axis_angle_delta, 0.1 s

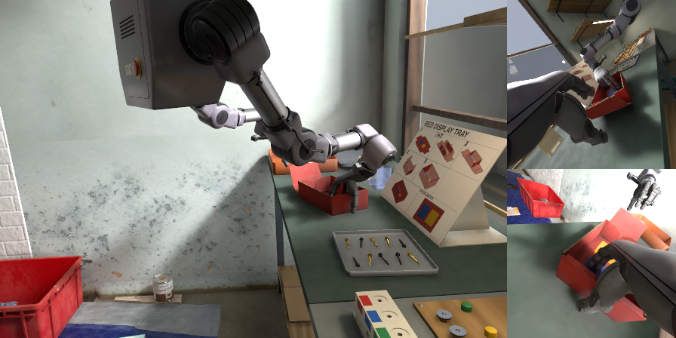R 520 -36 17, -14 2 -99, -1 100 2, 69, tips 15 4 124, 24 89 125, 5 88 124, -11 40 66, -27 38 59. L 560 284 112, 5 -53 -85, -8 84 -53, 77, tips 15 -3 125, 25 -92 126, 5 -97 125, -11 -40 66, -27 -38 60. Base. Camera -312 -893 450, 49 84 -25, 85 -52 -5

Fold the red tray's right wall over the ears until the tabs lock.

right position: -0.5 -0.1 -1.5; rotation: -0.90 0.35 -0.27 3.0; gripper: 7.7; thumb: 0.0 0.0 0.0; index: 0.0 0.0 0.0; middle: 0.0 1.4 0.3; ring: 0.0 0.0 0.0; little: 0.0 0.0 -0.1
left position: 0.0 0.1 -0.3; rotation: 0.00 0.06 1.00 1.5; gripper: 6.0; thumb: 0.0 -0.9 0.0; index: -0.1 1.0 0.0; middle: 0.0 1.1 0.0; ring: 0.0 0.0 -0.1; little: 0.0 0.1 0.0
base: 0.0 0.0 0.0
